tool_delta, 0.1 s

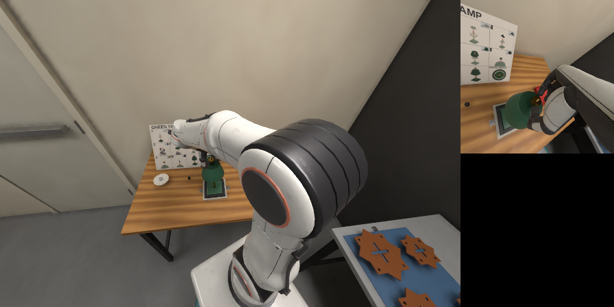R -87 555 534, -2 100 0, 61 1 79, 19, tips 24 38 155, 24 95 156, 9 62 105, -14 57 94, -30 56 85. Camera 797, 0 68 73, 100 0 0

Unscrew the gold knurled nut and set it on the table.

R500498502500498551499t500500500i500500500m500500499r500501500l500500500
